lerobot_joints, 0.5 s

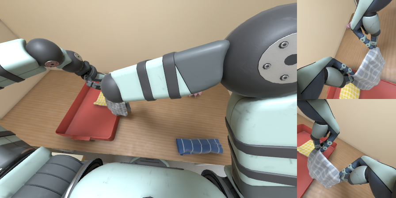R joints 145 -14 70 101 54 -17 49, 388 147 242, -12 28 -95, 96 -22 -19, 0, tips 12 36 105, 19 39 105, 5 42 104, -8 37 47. L joints 151 55 45 118 58 -22 -57, 430 247 243, -21 6 -97, -84 50 22, 0, tips 12 -33 104, 23 -41 105, 4 -43 103, -8 -36 47. Torso joints 715. Base. Head 5 55. Camera 125 11 637, 57 5 -82, 9 -100 0
{"right_j1.pos": 145.4, "right_j2.pos": -14.2, "right_j3.pos": 70.5, "right_j4.pos": 101.3, "right_j5.pos": 54.0, "right_j6.pos": -17.5, "right_j7.pos": 48.6, "right_grip.pos": 0, "right_thumb_x.pos": 11.5, "right_thumb_y.pos": 35.6, "right_thumb_z.pos": 104.7, "right_index_x.pos": 18.8, "right_index_y.pos": 39.2, "right_index_z.pos": 104.5, "right_middle_x.pos": 5.2, "right_middle_y.pos": 41.8, "right_middle_z.pos": 104.1, "right_ring_x.pos": -8.3, "right_ring_y.pos": 36.5, "right_ring_z.pos": 47.1, "left_j1.pos": 150.7, "left_j2.pos": 55.4, "left_j3.pos": 45.1, "left_j4.pos": 118.1, "left_j5.pos": 58.2, "left_j6.pos": -22.2, "left_j7.pos": -56.6, "left_grip.pos": 0, "left_thumb_x.pos": 12.5, "left_thumb_y.pos": -32.7, "left_thumb_z.pos": 104.4, "left_index_x.pos": 22.6, "left_index_y.pos": -40.6, "left_index_z.pos": 105.0, "left_middle_x.pos": 4.1, "left_middle_y.pos": -42.9, "left_middle_z.pos": 103.3, "left_ring_x.pos": -8.4, "left_ring_y.pos": -36.1, "left_ring_z.pos": 46.6, "t1.pos": 714.9, "forward.pos": 0.0, "left.pos": 0.0, "turn_left.pos": 0.0, "pan.pos": 5.0, "tilt.pos": 55.0}

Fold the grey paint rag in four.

{"right_j1.pos": 145.3, "right_j2.pos": -13.8, "right_j3.pos": 70.6, "right_j4.pos": 101.7, "right_j5.pos": 53.7, "right_j6.pos": -17.2, "right_j7.pos": 48.6, "right_grip.pos": 0, "right_thumb_x.pos": 15.0, "right_thumb_y.pos": 56.3, "right_thumb_z.pos": 95.4, "right_index_x.pos": 16.3, "right_index_y.pos": 29.4, "right_index_z.pos": 100.2, "right_middle_x.pos": 4.5, "right_middle_y.pos": 35.0, "right_middle_z.pos": 100.4, "right_ring_x.pos": -8.3, "right_ring_y.pos": 36.2, "right_ring_z.pos": 47.0, "left_j1.pos": 150.7, "left_j2.pos": 55.3, "left_j3.pos": 45.1, "left_j4.pos": 118.2, "left_j5.pos": 58.2, "left_j6.pos": -22.1, "left_j7.pos": -56.4, "left_grip.pos": 0, "left_thumb_x.pos": 14.9, "left_thumb_y.pos": -52.7, "left_thumb_z.pos": 95.5, "left_index_x.pos": 16.9, "left_index_y.pos": -30.6, "left_index_z.pos": 100.4, "left_middle_x.pos": 4.2, "left_middle_y.pos": -36.9, "left_middle_z.pos": 100.1, "left_ring_x.pos": -8.3, "left_ring_y.pos": -35.4, "left_ring_z.pos": 47.3, "t1.pos": 714.9, "forward.pos": 0.0, "left.pos": 0.0, "turn_left.pos": 0.0, "pan.pos": 5.0, "tilt.pos": 55.0}
